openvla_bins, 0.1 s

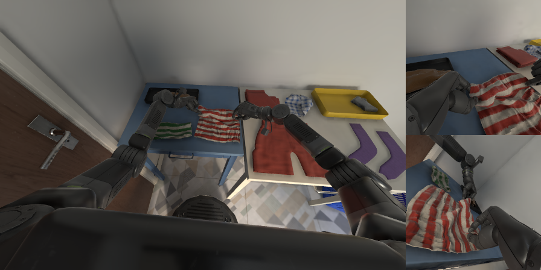R 173 -96 728, -35 20 92, -79 -58 -17, 0, tips 15 38 124, 19 52 125, 7 45 62, -11 43 55, -22 42 51. L -18 -132 763, 64 59 49, -25 76 -60, 0, tips 14 -44 122, 17 -53 124, 7 -45 62, -10 -43 56, -22 -42 51. Base. Head 5 55. Camera 1373, 0 -54 -84

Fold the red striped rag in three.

128 131 130 128 128 128 0 128 128 128 128 128 128 128 128 128 128 128 128 128 128 128 129 130 130 128 128 128 0 128 128 128 128 128 128 128 128 128 128 128 128 128 128 128 128 128 128 128 128
